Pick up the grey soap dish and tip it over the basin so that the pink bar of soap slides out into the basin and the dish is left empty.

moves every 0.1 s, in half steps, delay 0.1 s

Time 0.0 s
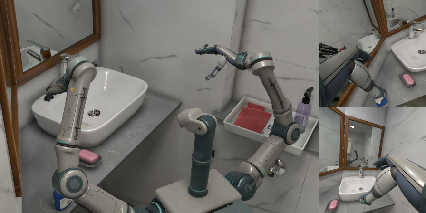C533 R549699626424564512466446577093t515490622i521603619m504605623r487605619l472601598e635759609 L429718588508596528589505455093t515510622i521397619m504395623r487394619l472398598e442744511

hold
R500496500 L500496500
R500484500e500484500 L500484500e500484500
R500468500e500468500 L500468500e500468500
R500456498e498456500 L500454500e502456502
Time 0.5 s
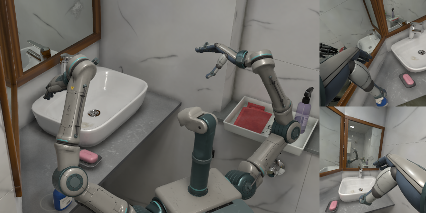C533 R549696626424564512466446577093t515490622i521603619m504605623r487605619l472601598e635758609 L429716588508596528589505455093t515510622i521397619m504395623r487394619l472398598e442742512

R500450498e496452500 L500450498e506452504
R500454500e498456500 L500456500e502456500
R500458502e500458500 L500458500e500458500
R500460502e500460500 L500460500e500460500
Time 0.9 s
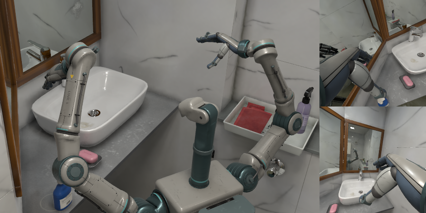C533 R549685626424564512466446577093t515490622i521603619m504605623r487605619l472601598e634748609 L429705588508596527589505455093t515510622i521397619m504395623r487394619l472398598e443732512

R500460500e500460500 L500460500e500460500
R500462498e502460500 L500460500e500460500
R500462498e502462500 L500462500e498462498
R500470500e506468500 L500472500e494468496
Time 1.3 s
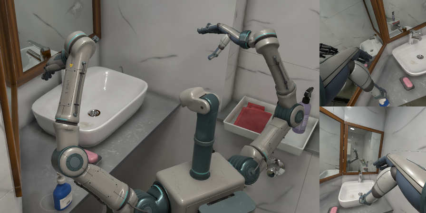C533 R549677626425565512466446577093t515490622i521603619m504605623r487605619l472601598e634739609 L429696588508596528589505455093t515510622i521397619m504395623r487394619l472398598e443723512

R500484502e506482500 L500484500e492480496
hold
hold
hold
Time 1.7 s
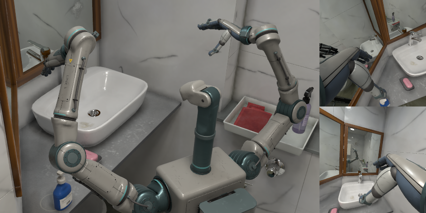C533 R549674626424564512466446577093t515490622i521603619m504605623r487605619l472601598e635734609 L429693588508596528589505455093t515510622i521397619m504395623r487394619l472398598e442719511

hold
L500500500
R496500500
R488506505502498494500
R473514514507496486500
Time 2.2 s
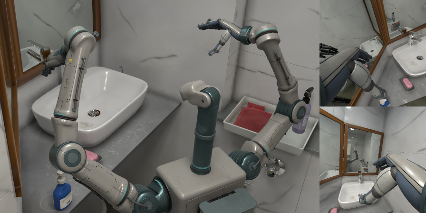C533 R549674626424564512466446577093t515490622i521603619m504605623r487605619l472601598e635734609 L429693588508596528589505455093t515510622i521397619m504395623r487394619l472398598e442719511

R458520526513492481500
R442530535517488475500e464490526
R425544542520486467500e452490533
R413556547522480461500e444490537
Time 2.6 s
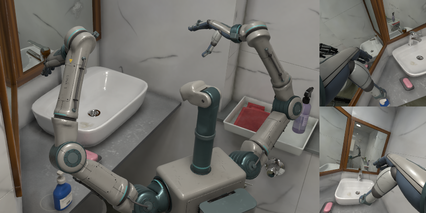C533 R541678631434574514453445569093t515490622i521603619m504605623r487605619l472602598e630732613 L429693588508596528589506455093t515510622i521397619m504395623r487394619l472398598e442719512

R401570550527474457500e436494540
R391586550529468458500e427502546
R383602549531462456500e417514549
R379616547531456456500e409524549
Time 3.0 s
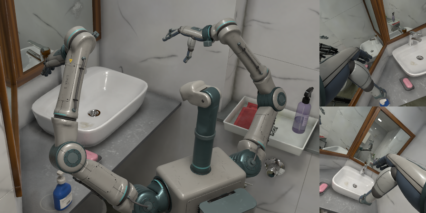C533 R520694642456588519426453548093t515490622i521603619m504605623r487605619l472602598e616731622 L429693588508596528589506455093t515510622i521397619m504395623r487394619l472398598e442719511

R376632539531450458500e403538546
R376642529528444462500e399552542
R377654515528438466500e400566536
R386658501526438473500e406576527
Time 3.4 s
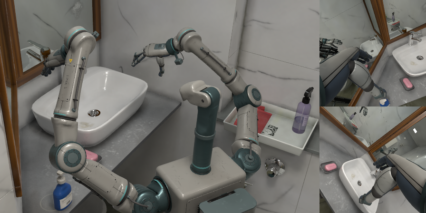C533 R494723651478594527403475506093t515490622i521603619m504605623r487605619l472602598e594739632 L429694588508596528589505455093t515510622i521397619m504395623r487394619l472398598e442719511

R393660488521436479500e409586517
R399658474519436485500e411588507
R410652463517440491500e422588497
R419646451512442495500e431588488
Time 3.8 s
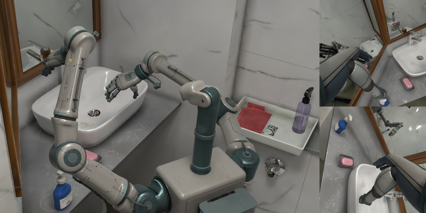C533 R470757649479592532410495457093t515490622i521603619m504605623r487605619l472602598e574757636 L429693588508596527589505455093t515510622i521397619m504395623r487394619l472398598e442719512

R431628446510448499500e439582480
R441612442508452502500e449578475
R451596445506458506500e459568474
R463580450504466506500e467554476
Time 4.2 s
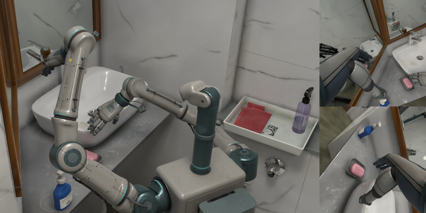C533 R454786637468590529434501425093t515490622i521603619m504605623r487605619l472602598e560775632 L429693588508596527589505455093t515510622i521397619m504395623r487394619l472398598e442719512

R472560458502474504500e475540479
R480542467502482504500e483532483
R489524479500490504500
R496508492500496502500
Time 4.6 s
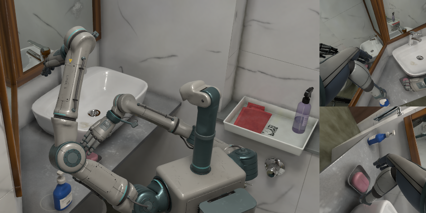C533 R446800627460589523452500413093t515490622i521603619m504605623r487605619l472602598e554785627 L429694588508596528589505455093t515510622i521397619m504395623r487394619l472398598e442719512

hold
R500500500
hold
hold
Rt500497500i500504499m500501500
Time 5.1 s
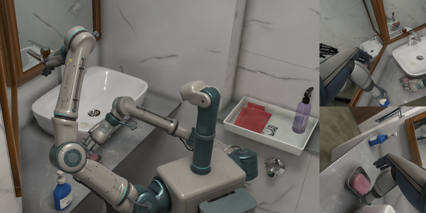C533 R446802626458588522453500412093t515490622i521603619m504605623r487605619l472602598e554786627 L429693588508596528589505455093t515510622i521397619m504395623r487394619l472398598e442719512

Rt500489497i500512494m500508496r500504498l500501499
Rt500481491i500520487m500517489r500512493l499507496
Rt499479487i500520485m500522484r500518489l498514488
Rt500484486i500514487m500515487r500519485l497519482
Rt500492492i500508491m500508492
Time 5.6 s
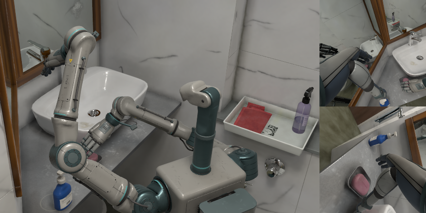C533 R446801626458588522453500412093t515471614i521623608m504622613r487617613l471609593e554786627 L429693588508596528589505455093t515510622i521397619m504395623r487394619l472398598e442719512

Rt501497496m500505495r500505494
Rt500499498r500505495l499504495
Rt500502500i500496504m500497503r500497503l502497504
R494510500t500509507i500488510m500488510r500489509l503490511
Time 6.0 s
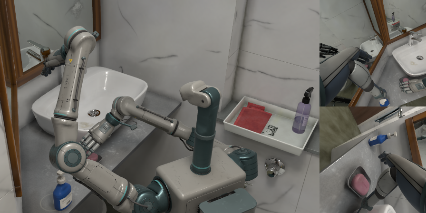C533 R446801626458588522453500412093t515463606i521631599m504631604r487630602l468623579e554786627 L429693588508596528589505455093t515510622i521397619m504395623r487394619l472398598e442719512

R488524501t500512509i500488510m500488510r500489510l503490511
R480542503t500512508i500489508m500490508r500493506l501496504
R472558506500502500500i500496504r500496503l501498502e479522479
R471564508t500503502i500497503r500497502l500498502
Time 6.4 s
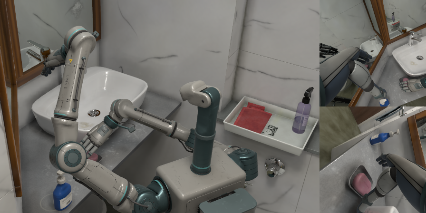C533 R443806626458588522453500412093t515474613i521618610m504619614r487619611l471614589e552787625 L429693588508596528589505455093t515510622i521397619m504395623r487394619l472398598e442719512

R475558511
R481544509t500501500l500499501
R488528505t500498499i500498500m500499500
R496514504t500499499i500500499
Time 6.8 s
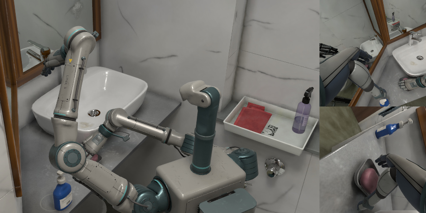C533 R438819629459588522452500412093t515478616i521615613m504616616r487617613l471612591e548790621 L429694588508596528589505455093t515510622i521397619m504395623r487394619l472398598e442719512

Rt500501500i500500499
R500500500i500501500
Rm500501500
Rt500502501i500498501m500498502r500496503l500497503
Rt500512506i500488507m500489507r500488507l500489508
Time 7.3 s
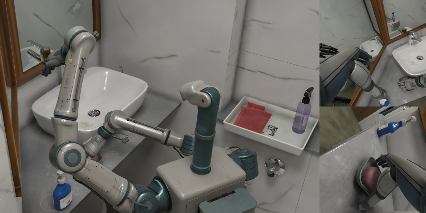C533 R437821629459588522452500412093t515479616i521615612m504616616r487617613l471612591e547790621 L429693588508596528589505455093t515510622i521397619m504395623r487394619l472398598e442719512

Rm500488506r500487506
Ri500489506m500488504r500486503l501491506
Ri500489504m500489501r500489501l501492504
Rt500502500i500501499m500487500r500488500l500494503
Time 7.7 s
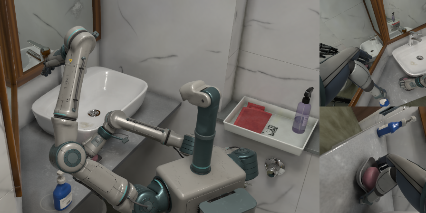C533 R437820629459588522452500412093t515489622i521604619m504604623r488602620l472601599e547790621 L429693588508596528589505455093t515510622i521397619m504395623r487394619l472398598e442719512

R500502502t500509500m500495500r500496500l500496502
Rt500497499m500495500r500496500
Rt501510502i500491502m500496500r500499500l500496502
Rt502524503i500483505m500492500r500498500
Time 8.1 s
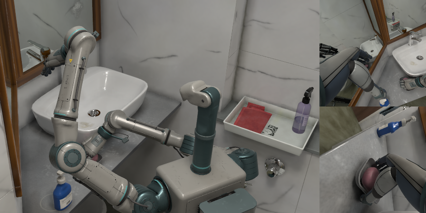C533 R437820629459588523452500412091t514493622i521605619m504593623r488593620l472595602e547790621 L429693588508596528589505455093t515510622i521397619m504395623r487394619l472398598e442719512

Rt503540500i499477504m500489499r500495500
Rt503538499r500494500
Rt503538498i499479503m500489499r500494500l500498501
Ri500479503r500493500
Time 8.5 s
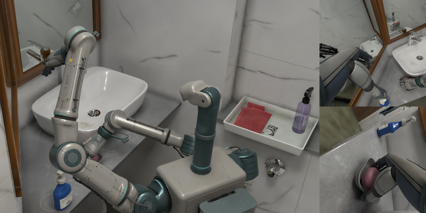C533 R437820629459588523452500412082t513497622i521598621m504589623r487592619l472591604e547790621 L429693588508596528589506455093t515510622i521397619m504395623r487394619l472398598e442719512

hold
hold
R498492492500504500500
R499478482500510500500e506502504
R496454468500520500500e512496509
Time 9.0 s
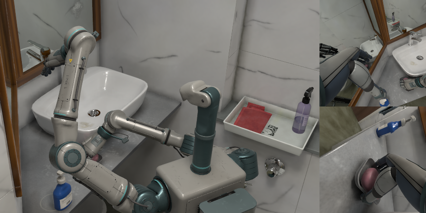C533 R437819628460588523450500413082t515496622i521597621m504588623r487591619l472589604e547790621 L429694588508596527589505455093t515510622i521397619m504395623r487394619l472398598e442719512

R495434456500530500500e511484515
R493418453500538500500i499480502m500491499r501493500e505470514
R492414463498546500500e495458512
R491418485496548498500e488446507
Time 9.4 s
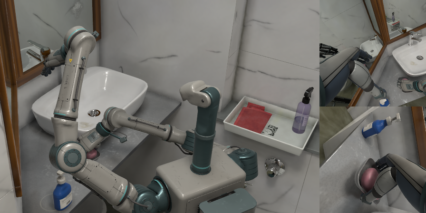C533 R436805620467589532431500428081t515496622i521597621m504588623r488591619l472589604e549787623 L429693588508596528589505455093t515510622i521397619m504395623r487394619l472398598e442719512

R492424504496548498500t499538498i500482502e482442503
R493430518494548496500e484440499
R494438526490550495500e480446493
R496448534486548495500e481454489
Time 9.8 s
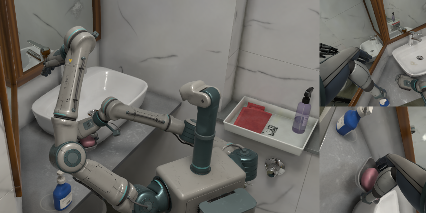C533 R435789621482591538409500458081t515497622i521596621m504588623r488591619l472589604e546775624 L429694588508596527589505455093t515510622i521397619m504395623r487394619l472398598e442719512

R498458540486546495500e481458489
R497466544484546497500e485460487
R497472546480546499500e483468485
R499478548478544499500
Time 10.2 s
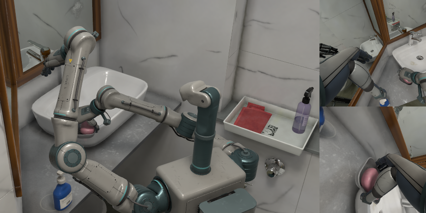C533 R435781630498595530400500493081t515497622i521596621m504588623r488591619l472589604e542765621 L429694588508596528589505455093t515510622i521397619m504395623r487394619l472398598e442719512

R499482548476540501500t498537498i500483502r500492501
R501488548478538503500
R501492544480534505500
R500494534484526505500r500493500
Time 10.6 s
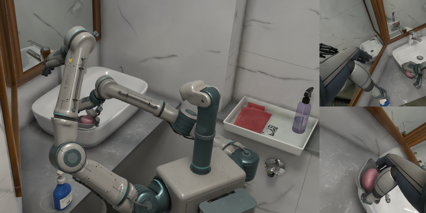C533 R435778640503599512403501523081t513497622i521596621m504588623r488591619l472589604e538759618 L429694588508596528589505455093t515510622i521397619m504395623r487394619l472398598e442719511

R501496522490518503500
R499496510496510502500
Rt501537498i500484502
hold
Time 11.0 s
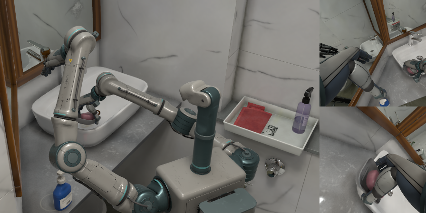C533 R434778644502600505406500534081t513497622i521596621m504588623r487591619l472589604e537757617 L429694588508596527589505455093t515510622i521397619m504395623r487394619l472398598e442719512

hold
R502498508496506502500
R503498518492514504500
R502498530486522507500
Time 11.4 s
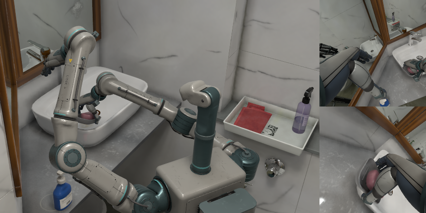C533 R435778645501600503407500537081t513497622i521596621m504588623r487592619l472589604e537757617 L429694588508596528589505455093t515510622i521397619m504395623r487394619l472398598e442719512

R502498540481530509500t502537499r500492501
R503500548479534513500
R503502552477538517500
R505508558477540517500
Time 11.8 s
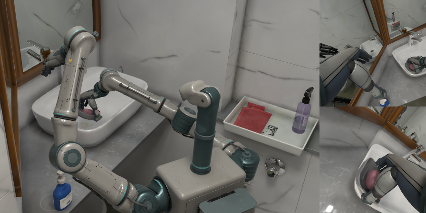C533 R435778654492599489418500557081t513497622i521596621m504588623r487591620l472589604e537756616 L429694588508596528589505455093t515510622i521397619m504395623r487394619l472398598e442719512

R505510558479538519500e502512504
R503516558483538521500
R504524560483538523500
R506530562483536525500
